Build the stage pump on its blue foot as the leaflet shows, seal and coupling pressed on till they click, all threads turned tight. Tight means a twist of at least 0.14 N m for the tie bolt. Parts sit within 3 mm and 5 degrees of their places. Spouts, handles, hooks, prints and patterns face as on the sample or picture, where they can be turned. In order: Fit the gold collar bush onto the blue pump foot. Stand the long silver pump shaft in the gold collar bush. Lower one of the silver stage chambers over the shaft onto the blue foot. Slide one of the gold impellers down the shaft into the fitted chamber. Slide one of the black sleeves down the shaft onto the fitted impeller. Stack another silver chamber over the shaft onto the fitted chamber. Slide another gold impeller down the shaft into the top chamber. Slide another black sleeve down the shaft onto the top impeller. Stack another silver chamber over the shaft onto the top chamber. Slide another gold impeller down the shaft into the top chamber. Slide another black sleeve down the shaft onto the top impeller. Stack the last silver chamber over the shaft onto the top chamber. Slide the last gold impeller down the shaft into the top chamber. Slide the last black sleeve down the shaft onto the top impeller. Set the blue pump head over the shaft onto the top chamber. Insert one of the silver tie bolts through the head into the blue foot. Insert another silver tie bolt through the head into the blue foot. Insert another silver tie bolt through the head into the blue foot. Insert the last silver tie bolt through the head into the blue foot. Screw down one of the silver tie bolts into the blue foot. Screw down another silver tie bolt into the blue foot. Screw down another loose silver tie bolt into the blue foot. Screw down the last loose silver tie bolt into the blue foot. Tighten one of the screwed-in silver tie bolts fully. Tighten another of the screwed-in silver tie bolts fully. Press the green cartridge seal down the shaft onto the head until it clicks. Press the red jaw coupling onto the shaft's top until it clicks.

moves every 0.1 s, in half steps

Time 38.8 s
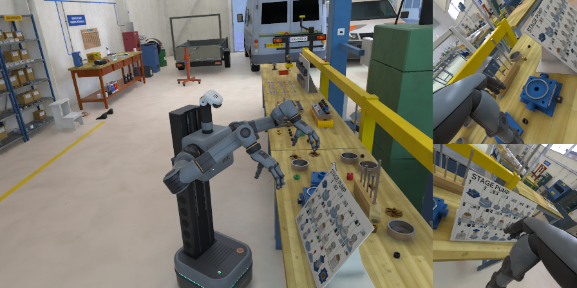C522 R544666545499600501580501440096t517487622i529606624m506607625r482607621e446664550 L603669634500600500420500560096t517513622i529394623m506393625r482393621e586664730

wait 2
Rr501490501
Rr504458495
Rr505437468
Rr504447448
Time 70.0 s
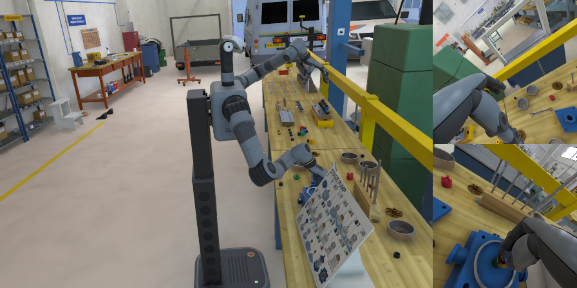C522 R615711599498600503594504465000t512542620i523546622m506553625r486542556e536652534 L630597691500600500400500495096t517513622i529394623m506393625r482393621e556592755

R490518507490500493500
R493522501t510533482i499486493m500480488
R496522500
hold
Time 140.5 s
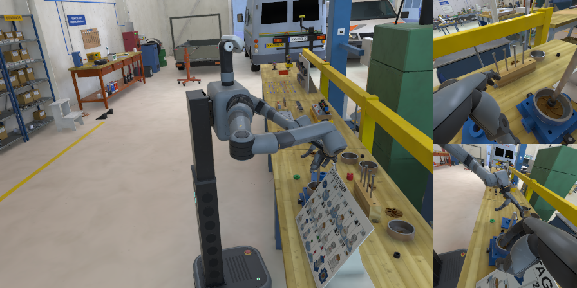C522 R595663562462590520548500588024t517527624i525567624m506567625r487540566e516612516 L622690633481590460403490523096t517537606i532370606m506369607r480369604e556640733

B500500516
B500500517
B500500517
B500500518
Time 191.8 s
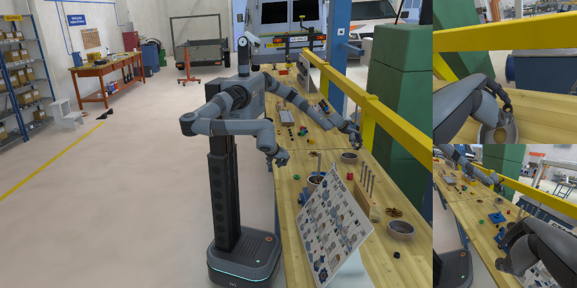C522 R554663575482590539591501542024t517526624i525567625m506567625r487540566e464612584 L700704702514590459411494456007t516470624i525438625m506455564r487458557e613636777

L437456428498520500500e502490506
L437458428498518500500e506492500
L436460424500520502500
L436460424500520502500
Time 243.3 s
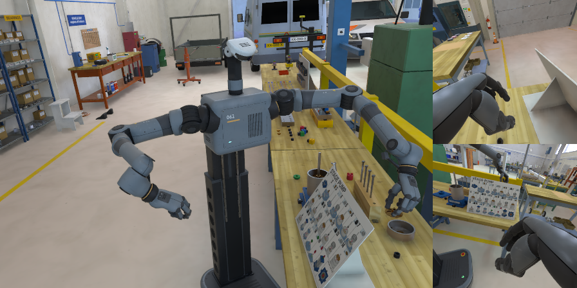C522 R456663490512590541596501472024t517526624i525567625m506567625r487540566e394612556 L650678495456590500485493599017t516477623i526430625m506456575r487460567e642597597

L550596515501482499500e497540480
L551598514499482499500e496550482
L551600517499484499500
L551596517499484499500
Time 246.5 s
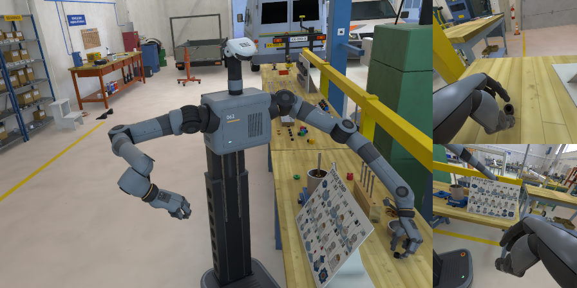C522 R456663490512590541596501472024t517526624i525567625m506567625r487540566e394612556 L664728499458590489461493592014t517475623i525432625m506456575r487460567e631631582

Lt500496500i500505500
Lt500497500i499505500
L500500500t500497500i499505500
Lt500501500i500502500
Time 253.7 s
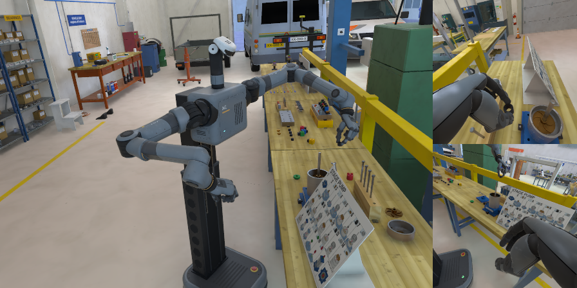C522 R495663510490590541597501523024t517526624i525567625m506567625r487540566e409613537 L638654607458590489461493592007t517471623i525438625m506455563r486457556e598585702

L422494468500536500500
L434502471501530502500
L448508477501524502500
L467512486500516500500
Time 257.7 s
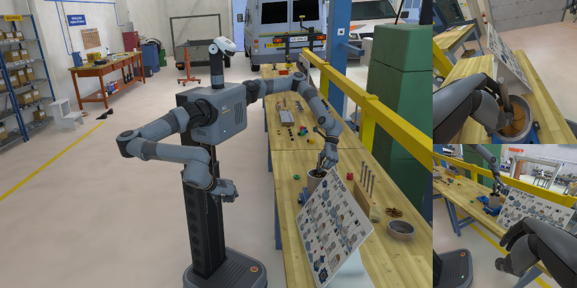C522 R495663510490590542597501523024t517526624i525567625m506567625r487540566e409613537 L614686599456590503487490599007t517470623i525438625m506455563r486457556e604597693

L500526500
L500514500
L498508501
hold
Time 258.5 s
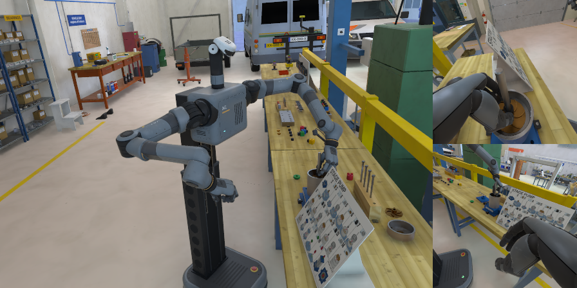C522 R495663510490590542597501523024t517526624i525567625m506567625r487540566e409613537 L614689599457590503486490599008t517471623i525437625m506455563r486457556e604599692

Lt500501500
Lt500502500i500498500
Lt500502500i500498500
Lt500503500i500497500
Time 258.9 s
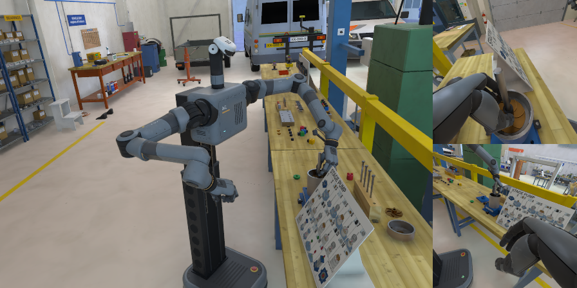C522 R495663510490590542597501523024t517526624i525567625m506567625r487540566e409613537 L614689599456590503486490599012t517473623i525435625m506455563r486457556e604599692

L500500500t500502500i500497500m500501502r500501502
Li500497500m500501507r500501505
Lt500501500m500502507r500501505
Lm500501507r500501505
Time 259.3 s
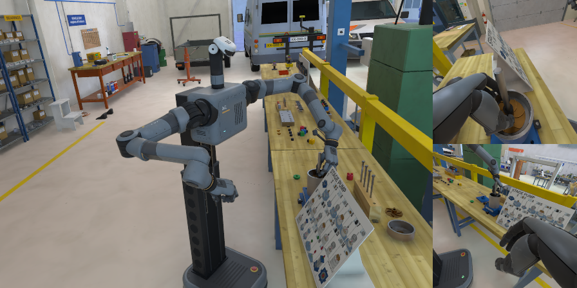C522 R495663510490590542597501523024t517526624i525567625m506567625r487540566e409613537 L614689599456590503486490599014t517475623i525432625m506457569r487458561e604599692

L500498500m500500505r500501505
L500492500m500499504r500501505
L502482501m500499503
L507472502
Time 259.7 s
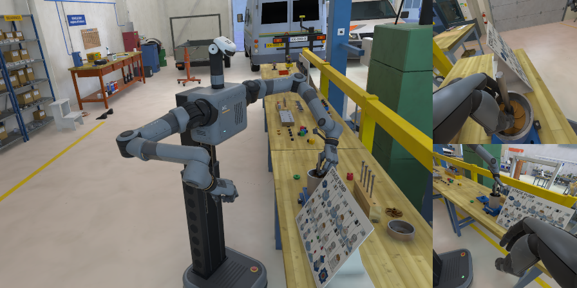C522 R495663510490590542597501523024t517526624i525567625m506567625r487540566e409613537 L614687599457590503486490599015t516475623i525432625m506456574r487460566e604598692

L519460503
L537450506e499482502
L554448508e499482498
L559452511
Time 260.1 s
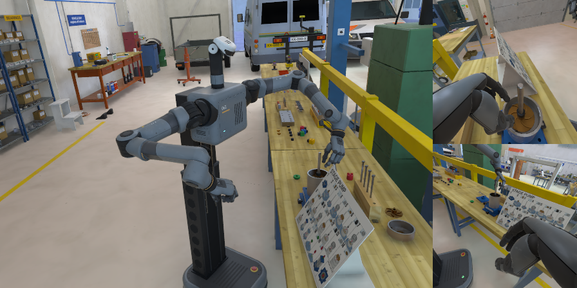C522 R495663510490590541597501523024t517526624i525567625m506567625r487540566e409612537 L623676600457590503486490599015t516475623i525432625m506456575r487460567e603594693

L548464509
L532476504
L513490503
L504496501
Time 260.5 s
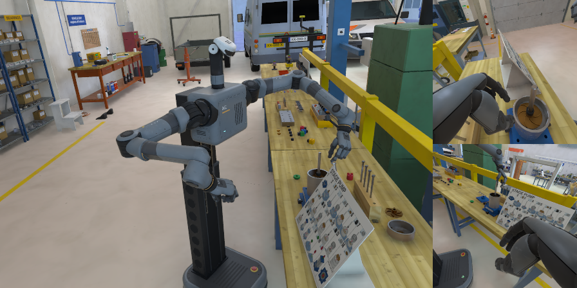C522 R495663510490590542597501523024t517526624i525567625m506567625r487540566e409613537 L629672601456590503486490599015t516475623i525432625m506456575r487460567e604594693

hold
hold
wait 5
Lt500502501i500496500m500500501
L500502500t500516503i502480500m500496513r500500506
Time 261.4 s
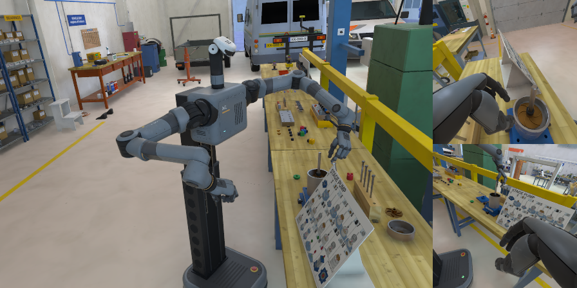C522 R495663510490590542597501523024t517526624i525567625m506567625r487540566e409613537 L629672601456590503486490599017t516477624i526430625m506456575r487460567e604594693

Lt499538498i504459493m500474533r500490529
L500500500t500550488i505452487m500435537r497453547
Lt501544484i504460484m500421520r494425536
Lt501529484i503475486m500441502r493425512
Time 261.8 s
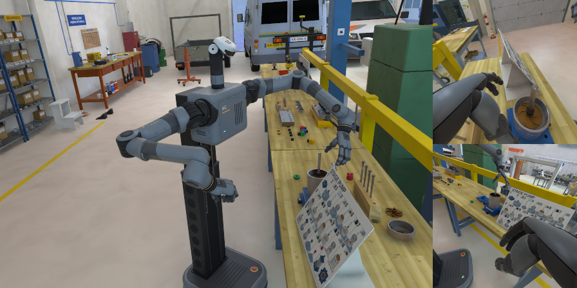C522 R495663510490590542597501523024t517526624i525567625m506567625r487540566e409613537 L629672601456590503486490599096t517527615i531378612m506389615r483406616e604594693

Lm500472493r496454493
Lm500488495r498482493
Lt500502498r499489494
Lm500496498 B501500499
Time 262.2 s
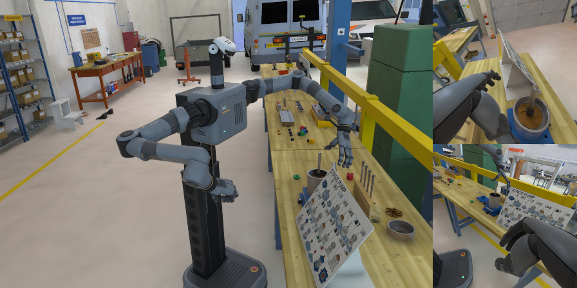C522 R495663510490590542597501523024t517526624i525567625m506567625r487540566e409613537 L629672601456590503486490599096t517536607i532370606m506369608r480372606e604594693

Lt500501499 B509500491
B523500476
R503502495 L502502493 B538499459
R507504489 B549497447
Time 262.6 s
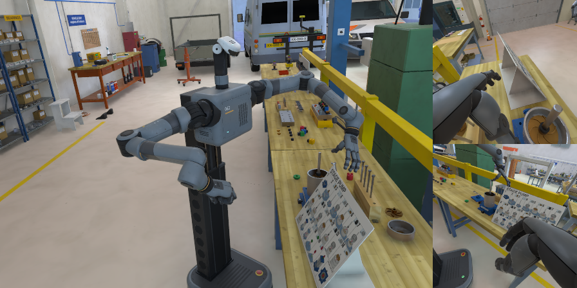C522 R493662503493591542599500515024t517526624i525567625m506567625r487540566e410613536 L634671584457590506494491599096t517536607i532370606m506369608r480369604e614594680

R506506487 L507508485501502502500 B554497443
L503504490 B553497447
B545498456
L494494510499500498500 B532499468
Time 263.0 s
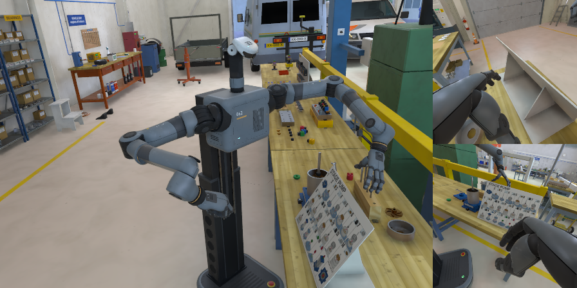C522 R490664487499590543600501500024t517526624i525567625m506567625r487540566e411613535 L641673545458590514510490599096t517536607i532370606m506369608r480369604e636594644

B516499485
R497494511 L496494514
hold
hold
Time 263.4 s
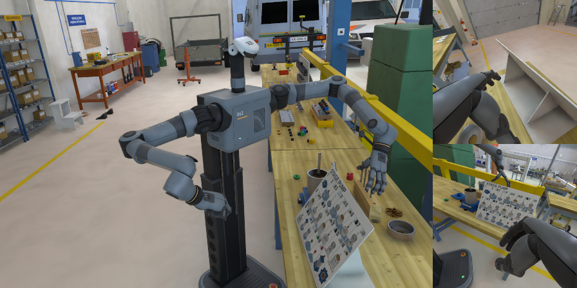C522 R489663488500590543600500499024t517526624i525567625m506567625r487540566e412613534 L641672544459590513511490599096t517536607i532370606m506369608r480369604e639594638

hold
hold
hold
hold
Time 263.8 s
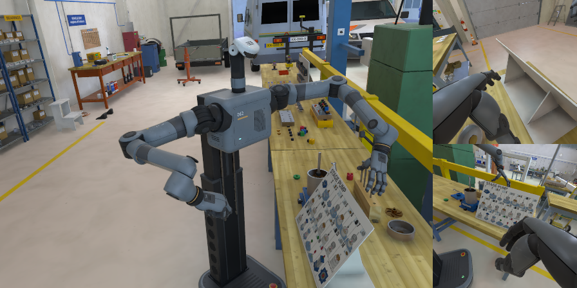C522 R489663487500590543600501499024t517526624i525567625m506567625r487540566e412613534 L642672543459590514511490599096t517536607i532370606m506369608r480369604e639594638

hold
hold
L500492500500496500500t500500499i500501501m500501501r500502501
L502482499500490500500t500495504i499507506m500507506r501507506
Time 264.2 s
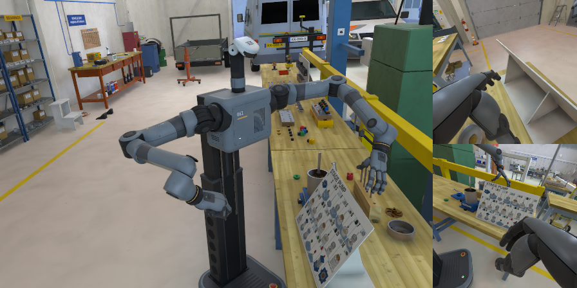C522 R489663487500590543600501499024t517526624i525567625m506567625r487540566e412613534 L641671543458590513509490599096t517536607i532371607m506370608r480370605e639594639

L500466500499482498500t500491508i499512510m500512510r501512510
L499450503499476498500t500488509i499512509m500512509r501511509
L502438503499468498500t500492506i500503502m500503501r501506504
L506434503497464499500t500486507i500508503m500504501r500503502
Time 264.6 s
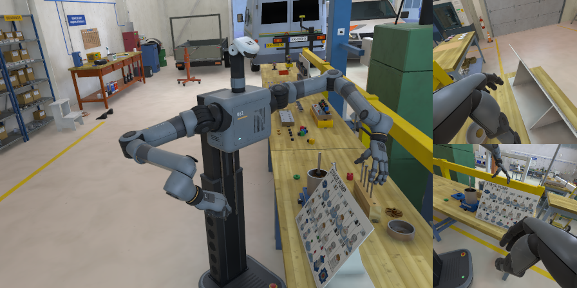C522 R489663487500590543600501499024t517526624i525567625m506567625r487540566e412613534 L642660543458591503489491599096t517525616i530381615m506380616r481382614e637588645

L517444502497462499500t500501500i500501501m500502501
L531458498499462498500t500502499
L549476497499462498500t500504498
L563490497499462498500m500500501
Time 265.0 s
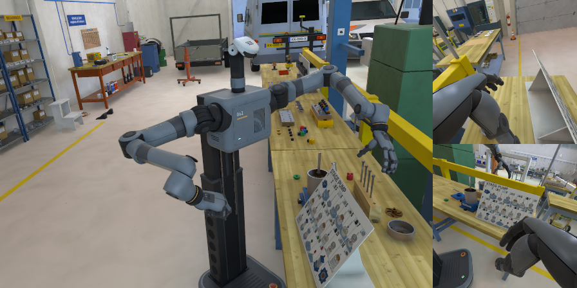C522 R489663487500590543600500499024t517526624i525567625m506567625r487540566e412613534 L650652543460591490462493592096t517524617i530383617m506383618r481382615e634583652

L567500496499462498500t500492503i500507503m500503501
L567506496497462499500t500499500i500501501m500500501
L558520497499462498500t500501499i500499500m500499500
L547536498499462498500e503504494
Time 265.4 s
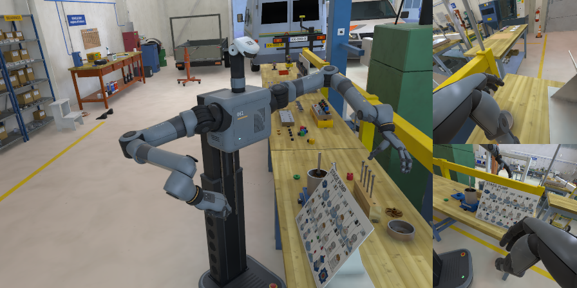C522 R489663487500590543600501499024t517526624i525567625m506567625r487540566e412613534 L664655542465591479437494578096t517522617i530384618m506383619r481382615e634584652

L534550499498462497500t500502499
L523562501498462497500
L516572500499462498500
L513572499497462499500
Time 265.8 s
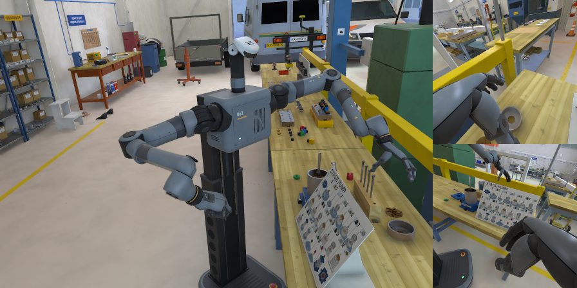C522 R489663487500590543600500499024t517526624i525567625m506567625r487540566e412613534 L669668541474592470418495557096t517523616i530383617m506382618r481382615e636588650

L516572500496462498500
L516572500496462498500
L515572498498462497500
L515570498498462497500
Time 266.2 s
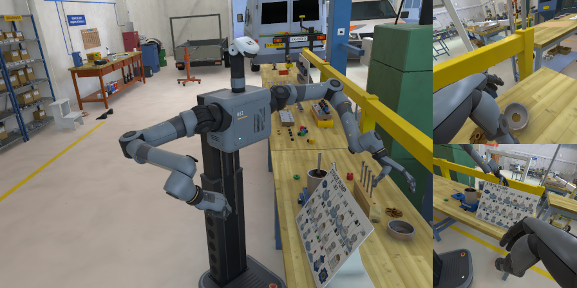C522 R489663487500590543600501499024t517526624i525567625m506567625r487540566e412613534 L673684541485591462405498532096t517523616i530383617m506382618r481382615e638600648

L517570497496460498500
L518572499496460498500e503556469
L516572500499462498500
L515568498499464498500
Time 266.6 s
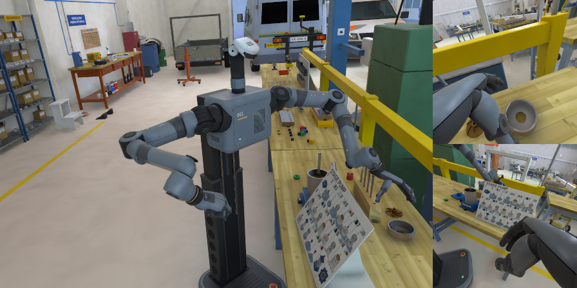C522 R489663487500590543600501498024t517526624i525567625m506567625r487540566e412613534 L677699541497591458400499504096t517523616i530383617m506382618r481382615e638612641

L514562497499466498500
L511556499499470498500
L507540501499478498500
L504522500499488498500
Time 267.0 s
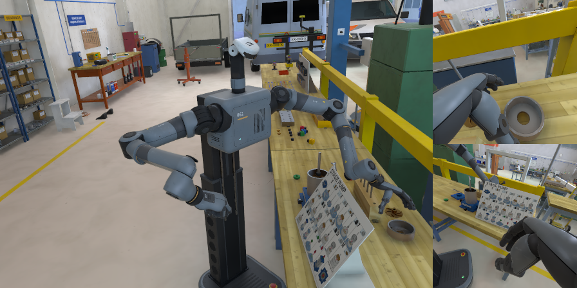C522 R489663487500590543600501499024t517526624i525567625m506567625r487540566e412613534 L680709540506591458401500486096t517523616i530383617m506382618r481382615e637623635

L503510501499494498500
L503502501
hold
hold
L499504494
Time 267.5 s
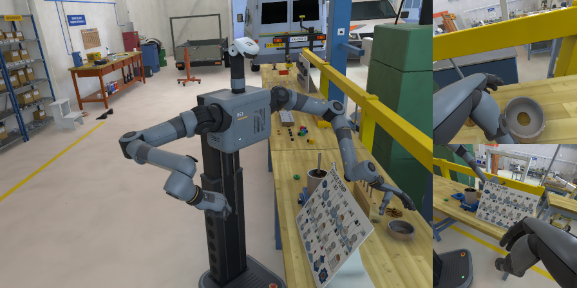C522 R489663487500590543600501499024t517526624i525567625m506567625r487540566e412613534 L680710540508590458401501483096t517523616i530383617m506382618r481382615e636624634

L502510487
L503518477e497508470
L506524469e493514463
L504528463
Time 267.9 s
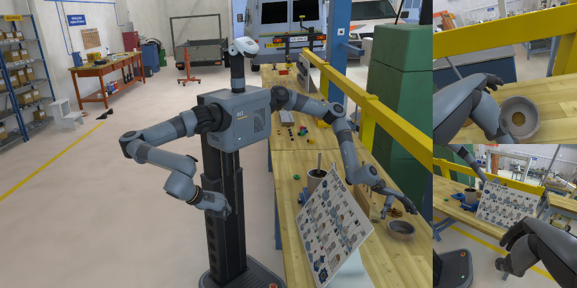C522 R489663487500590543600501499024t517526624i525567625m506567625r487540566e412613534 L681714536508590458401501483096t517523616i530383617m506382618r481382615e635626628

L505530465501500502500
L503528473
L502528483
L501528495
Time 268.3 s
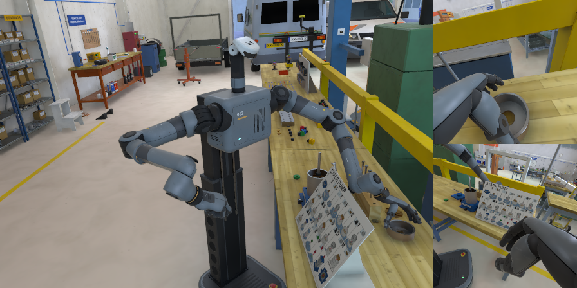C522 R489663487500590543600501499024t517526624i525567625m506567625r487540566e412613534 L681720530507591458401500483096t517523616i530383617m506382618r481382615e632632621

L500524500t500497502i499505503m500503502r500503502
L498518501t500495503i499507504m500505504r501505503
L500510500t500495502i499507504m500506503r501505503
L500506500t500499500i499506503m500506503r501505503
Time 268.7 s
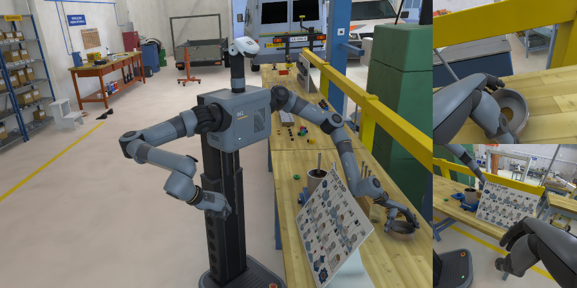C522 R489663487500590543600501499024t517526624i525567625m506567625r487540566e412613534 L681724529507591458401500483096t517519619i530389621m506386622r481387617e631635619

L501502502i499506503m500506503r500505503
Lt501500500r500505503
Lt500496503i500504502m500505502r501505502
Lt500495503i500499500m500506501r501505501
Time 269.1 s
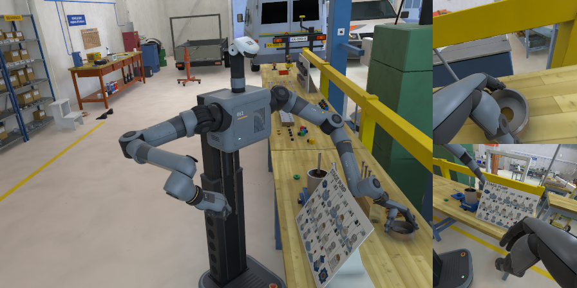C522 R489663487500590543600501499024t517526624i525567625m506567625r487540566e412613534 L682724530507591458401500483096t517519619i529393623m506392624r482392621e631635619

Lt500494503m500505500r500505500
Lt500493503m500499500r500505500
Lt500498501i500501500m500499500r500504500
Lt500490503i500506502m500504501
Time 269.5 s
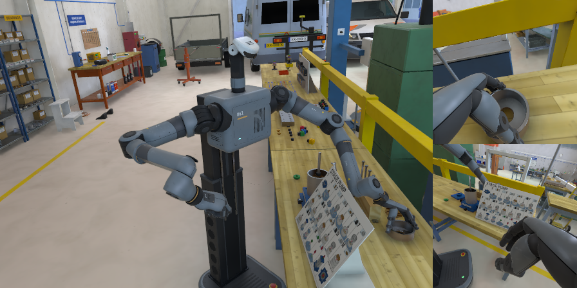C522 R489663487500590543600500499024t517526624i525567625m506567625r487540566e412613534 L681724530507591458401500483096t517514621i529393623m506394625r483399621e631635619

L500498500t500480505i499512504m500508501
L500496500t500471505i499515504m500509501
L502488499i499515504
L502478499t501471505i499516504m500510500r500502500
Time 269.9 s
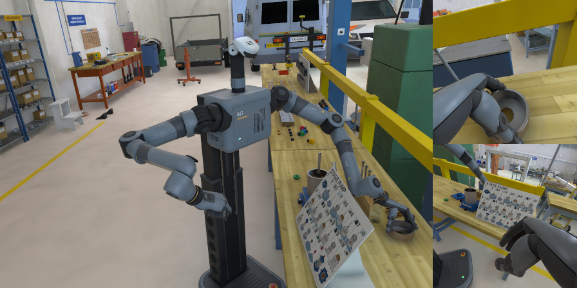C522 R489663487500590543600501499024t517526624i525567625m506567625r487540566e412613534 L682723530507591458401500483096t516512622i529395624m506395625r483400621e631634620

L500464500i499516504m500511500
L498454501t503473505i499516504e517470513
L500458500t503472505r500504501e515472510
L500472500e508482507
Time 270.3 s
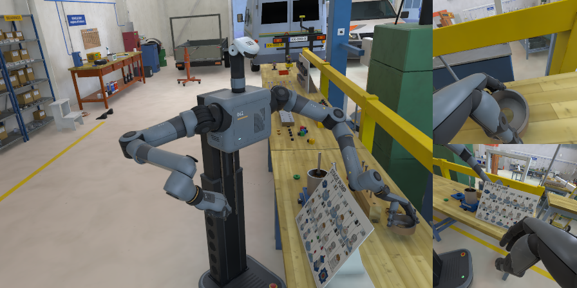C522 R489663487500590543600501499024t517526624i525567625m506567625r487540566e412613534 L681715529507591458401500483096t516512622i529396624m506396625r483401621e634629622

hold
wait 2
L500498500
hold
hold
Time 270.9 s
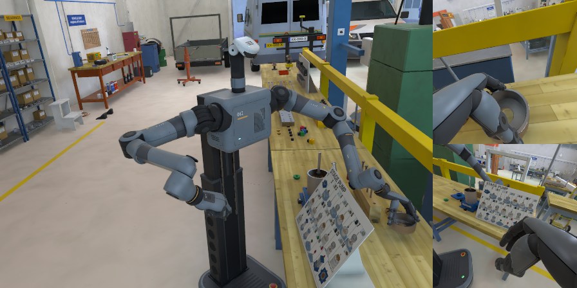C522 R489663487500590543600501499024t517526624i525567625m506567625r487540566e412613534 L682714529507591458401500483096t516512622i529396624m506396625r483402621e634628623

hold
L501496502
Lt503472505i499515504r500502500
hold
hold
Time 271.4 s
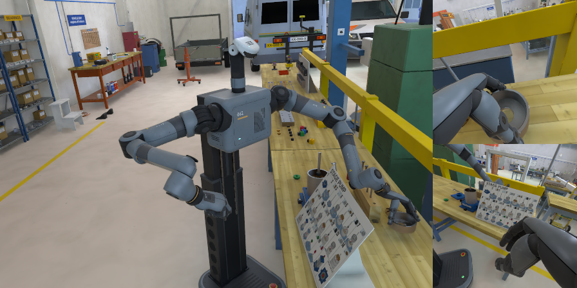C522 R489663487500590543600501499024t517526624i525567625m506567625r487540566e412613534 L682714530507591458401500483096t517512622i529396624m506396625r483402621e634628623

L500488500
L500474500
L500448500
L498426501
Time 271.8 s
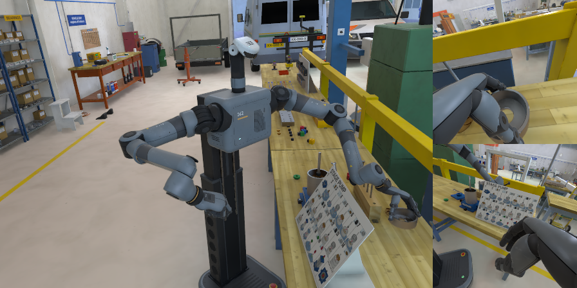C522 R489663487500590543600501499024t517526624i525567625m506567625r487540566e412613534 L682706529507590458401500483096t517513622i529396624m506396625r483402621e636625625

L500408500e517448522
L501400502e516442523
L500392500e513442523
L500392500e510442522
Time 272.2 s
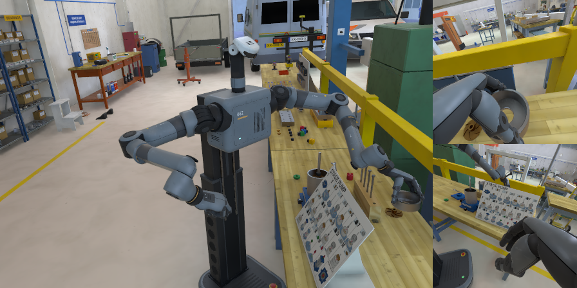C522 R489663487500590543600501499024t517526624i525567625m506567625r487540566e412612534 L682684530507590458401500483096t517513622i529396624m506396625r483402621e639614630

L500392500
L500394500
L500404500
L500418500
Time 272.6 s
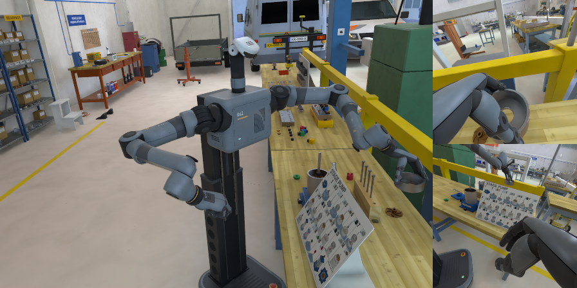C522 R489663487500590543600501499024t517526624i525567625m506567625r487540566e412613534 L682663530507591458401500483096t517513622i529396624m506396625r483402621e640604634

L500442500t502473505i499514504r499503500
L500462500e502480503
L500484500e500484500
Li499514504r499501500e503494501
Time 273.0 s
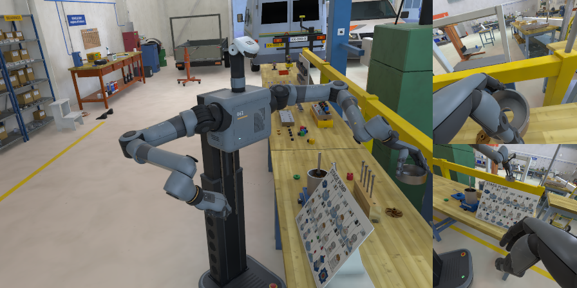C522 R489663487500590543600501499024t517526624i525567625m506567625r487540566e412612534 L682656530507591458401500483096t518513622i529396624m506396625r483402621e640599635

hold
hold
B500500501
B498500508
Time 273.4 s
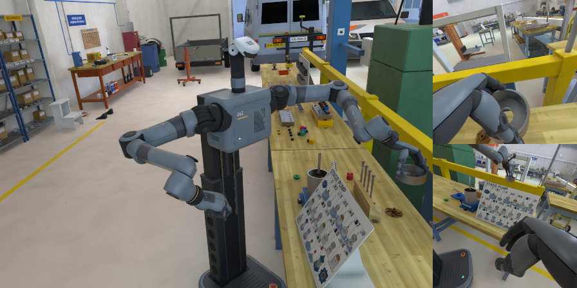C522 R489663487500590543600501499024t517526624i525567625m506567625r487540566e412613534 L682657530507591458401500483096t518513622i529396624m506396625r483402621e640600635

B494500521
L500498504 B489500537
R503498505 L501496511 B486499548
L501496511 B483499556
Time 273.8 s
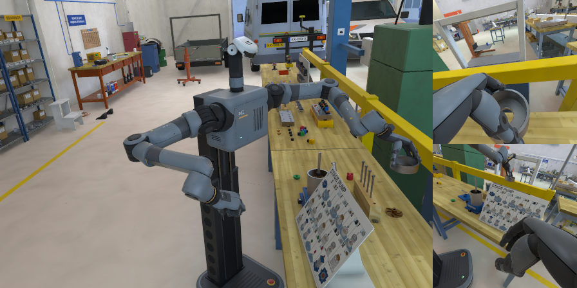C522 R503663489494590543599501512024t517526624i525567625m506567625r487540566e418613527 L688657557513591460405500470096t517513622i529396624m506396625r483402621e634600652

Lt500473505i500514504m500510501r499502501 B481499561
L498498501499500498500 B480499564
Li500514503r499503501 B480499565
Li500513503r499503501 B481499564
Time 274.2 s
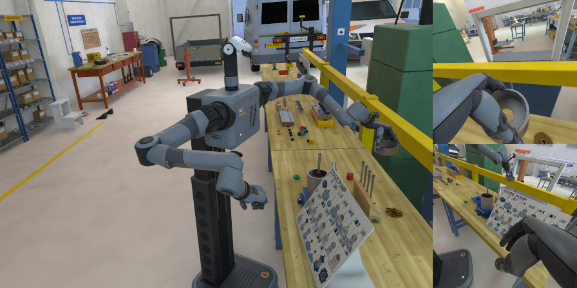C522 R522663496486590540595501532024t517526624i525567625m506567625r487540566e432613516 L689657602521590463413500451096t516512622i529396624m506396625r483401621e616600683

Lt502474505i500514503m500511501r499503501 B483499558
Li500514504r499503500 B486499550
Li500514504r499502500 B489500539
R500500496 L500498494i500514504r499502500 B493500526
